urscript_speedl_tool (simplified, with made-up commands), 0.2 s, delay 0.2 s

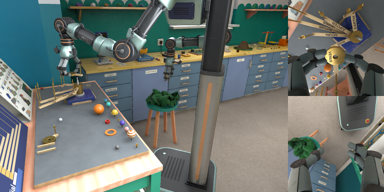R 182 431 1359, 1 100 3, -47 3 -88, 60, tips 0 -39 146, 12 38 146, -12 38 146. L -359 298 968, 0 100 0, 39 0 92, 39, tips 0 28 130, 12 -28 131, -12 -28 131. Base. Camera 477, 0 39 92, 100 -1 0

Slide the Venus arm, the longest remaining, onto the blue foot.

right: speedl(in_tool([0.000, 0.000, 0.000, 0.00, 0.00, 0.00]), a=5)
right: rq_move(134)
right: set_thumb([0.000, 0.000, 0.000])
right: set_index([0.000, 0.000, 0.000])
right: set_middle([0.000, 0.000, 0.000])
left: speedl(in_tool([0.071, 0.093, 0.036, -0.02, 0.02, 0.55]), a=5)
left: rq_move(207)
left: set_thumb([0.000, 0.000, 0.000])
left: set_index([0.000, 0.000, 0.000])
left: set_middle([0.000, 0.000, 0.000])
set_base([0.000, 0.000, 0.00])
